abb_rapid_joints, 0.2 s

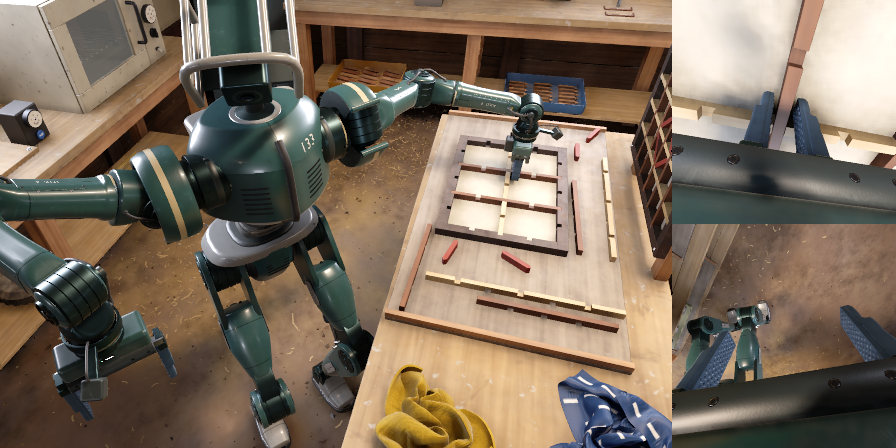R joints -8 118 17 110 -61 87 -155, 370 -388 1070, 0 0 -100, 0 -100 0, 110. L joints 111 122 -113 75 -99 82 -4, 116 722 828, 0 0 -100, 64 -77 1, 22. Torso joints 363. Base. Camera 871 -310 1715, -65 37 -67, 53 85 -5
T_ROB_R: MoveAbsJ [-8.4,118.3,16.6,109.7,-61.4,86.9,-154.7], vmax, fine, tool0;
T_ROB_R: g_MoveTo 110.0;
T_ROB_L: MoveAbsJ [110.5,121.6,-112.8,75.0,-98.7,82.3,-4.1], vmax, fine, tool0;
T_ROB_L: g_MoveTo 22.0;
Set_torso [362.9];
Set_base [0.0,0.0,0.0];

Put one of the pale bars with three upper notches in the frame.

T_ROB_L: MoveAbsJ [110.4,121.6,-112.7,75.1,-98.6,82.5,-4.0], vmax, fine, tool0;
Set_base [-0.1,0.1,0.0];
